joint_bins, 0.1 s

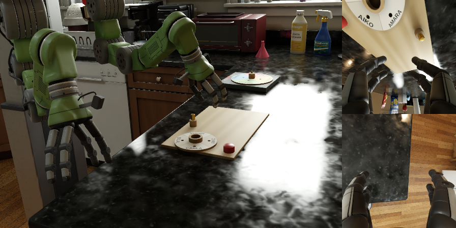R joints 35 -23 75 82 121 146 171, 431 -445 116, 30 -22 -93, 5 -97 24, 126, tips 18 -74 147, 18 74 147, -18 74 147, -18 -74 147. L joints -29 -1 75 47 85 155 96, 537 70 115, 24 36 -90, -84 55 -1, 54, tips 18 35 146, 18 -35 146, -18 -35 146, -18 35 146. Torso joints 723. Base. Camera 917 -981 483, -42 84 -35, 90 43 -5

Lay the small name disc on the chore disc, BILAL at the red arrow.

128 128 128 128 128 128 128 255 128 128 128 128 128 128 128 128 128 128 128 128 120 139 115 127 130 125 135 110 128 128 128 128 128 128 128 128 128 128 128 128 128 128 128 128
